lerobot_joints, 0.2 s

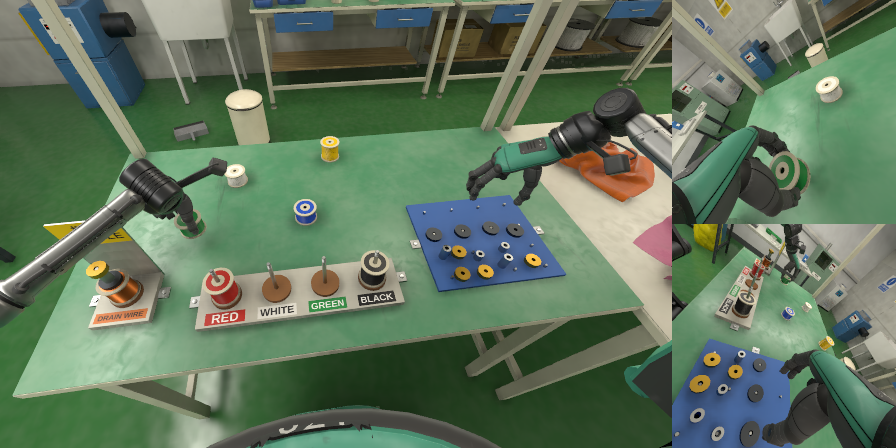R joints 35 61 -26 74 100 -80 -73, 477 -403 132, 0 1 -100, 36 93 1, 74, tips 15 2 125, 23 91 126, 7 91 125, -10 40 66, -22 39 60. L joints 38 42 -48 97 18 -79 70, 544 251 73, 1 0 -100, -88 -48 -1, 42, tips 15 -18 124, 24 -74 125, 6 -76 125, -10 -40 60, -21 -40 54. Torso joints 338. Base. Head -8 49. Camera 96 -10 569, 62 -9 -78, -13 -99 1
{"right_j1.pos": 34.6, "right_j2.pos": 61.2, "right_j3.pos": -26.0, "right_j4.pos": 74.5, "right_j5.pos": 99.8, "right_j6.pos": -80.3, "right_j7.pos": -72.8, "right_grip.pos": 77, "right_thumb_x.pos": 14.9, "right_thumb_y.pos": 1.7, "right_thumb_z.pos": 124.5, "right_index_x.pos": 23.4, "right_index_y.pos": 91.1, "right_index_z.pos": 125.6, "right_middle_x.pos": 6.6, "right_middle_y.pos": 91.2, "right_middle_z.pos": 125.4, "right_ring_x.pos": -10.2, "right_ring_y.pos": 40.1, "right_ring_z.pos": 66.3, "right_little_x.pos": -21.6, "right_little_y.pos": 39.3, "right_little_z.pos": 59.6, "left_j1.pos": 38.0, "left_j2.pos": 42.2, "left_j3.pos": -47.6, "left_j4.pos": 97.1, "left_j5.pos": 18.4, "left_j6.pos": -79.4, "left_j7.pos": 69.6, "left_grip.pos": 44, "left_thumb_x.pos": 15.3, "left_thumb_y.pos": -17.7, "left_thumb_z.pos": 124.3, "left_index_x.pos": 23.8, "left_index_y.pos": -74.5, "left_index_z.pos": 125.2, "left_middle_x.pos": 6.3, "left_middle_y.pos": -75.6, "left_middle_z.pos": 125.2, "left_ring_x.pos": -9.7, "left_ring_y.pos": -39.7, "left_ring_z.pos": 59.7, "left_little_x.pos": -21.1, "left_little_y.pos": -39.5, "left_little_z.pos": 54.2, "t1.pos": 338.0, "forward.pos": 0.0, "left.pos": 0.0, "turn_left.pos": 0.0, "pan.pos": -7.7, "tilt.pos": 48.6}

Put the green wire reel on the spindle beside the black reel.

{"right_j1.pos": 34.6, "right_j2.pos": 61.1, "right_j3.pos": -26.0, "right_j4.pos": 74.5, "right_j5.pos": 99.8, "right_j6.pos": -80.3, "right_j7.pos": -72.8, "right_grip.pos": 78, "right_thumb_x.pos": 14.9, "right_thumb_y.pos": 1.8, "right_thumb_z.pos": 124.5, "right_index_x.pos": 23.3, "right_index_y.pos": 91.0, "right_index_z.pos": 125.6, "right_middle_x.pos": 6.6, "right_middle_y.pos": 91.4, "right_middle_z.pos": 125.5, "right_ring_x.pos": -10.4, "right_ring_y.pos": 40.3, "right_ring_z.pos": 65.7, "right_little_x.pos": -21.0, "right_little_y.pos": 38.6, "right_little_z.pos": 59.0, "left_j1.pos": 38.1, "left_j2.pos": 43.9, "left_j3.pos": -49.1, "left_j4.pos": 106.0, "left_j5.pos": 20.8, "left_j6.pos": -80.9, "left_j7.pos": 65.9, "left_grip.pos": 29, "left_thumb_x.pos": 16.3, "left_thumb_y.pos": -35.6, "left_thumb_z.pos": 121.1, "left_index_x.pos": 22.8, "left_index_y.pos": -65.8, "left_index_z.pos": 123.5, "left_middle_x.pos": 6.1, "left_middle_y.pos": -66.9, "left_middle_z.pos": 123.1, "left_ring_x.pos": -9.8, "left_ring_y.pos": -39.9, "left_ring_z.pos": 58.2, "left_little_x.pos": -21.1, "left_little_y.pos": -40.6, "left_little_z.pos": 52.1, "t1.pos": 338.1, "forward.pos": -0.1, "left.pos": -0.2, "turn_left.pos": 0.0, "pan.pos": -7.8, "tilt.pos": 48.5}
